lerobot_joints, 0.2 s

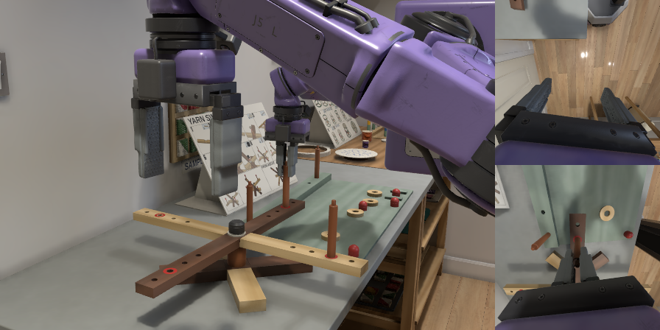R joints 53 52 117 120 -69 -121 9, 421 -177 181, 0 0 -100, -100 -8 0, 14. L joints 116 120 92 127 25 159 -164, 260 500 354, 0 0 -100, -98 21 0, 94. Torso joints 825. Base. Camera -24 935 490, 43 -87 -24, -90 -44 0
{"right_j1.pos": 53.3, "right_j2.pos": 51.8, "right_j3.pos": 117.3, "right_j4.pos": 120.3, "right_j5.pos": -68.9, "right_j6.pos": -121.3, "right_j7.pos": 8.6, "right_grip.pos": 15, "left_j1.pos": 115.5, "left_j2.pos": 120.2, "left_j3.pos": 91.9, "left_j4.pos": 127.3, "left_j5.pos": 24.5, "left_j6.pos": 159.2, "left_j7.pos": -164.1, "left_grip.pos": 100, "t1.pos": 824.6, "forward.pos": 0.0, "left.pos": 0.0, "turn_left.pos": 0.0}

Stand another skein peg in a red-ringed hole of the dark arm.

{"right_j1.pos": 52.8, "right_j2.pos": 51.7, "right_j3.pos": 117.2, "right_j4.pos": 120.2, "right_j5.pos": -69.8, "right_j6.pos": -120.7, "right_j7.pos": 8.1, "right_grip.pos": 0, "left_j1.pos": 115.5, "left_j2.pos": 120.2, "left_j3.pos": 91.9, "left_j4.pos": 127.3, "left_j5.pos": 24.5, "left_j6.pos": 159.2, "left_j7.pos": -164.1, "left_grip.pos": 100, "t1.pos": 824.6, "forward.pos": 0.0, "left.pos": -0.1, "turn_left.pos": 0.0}
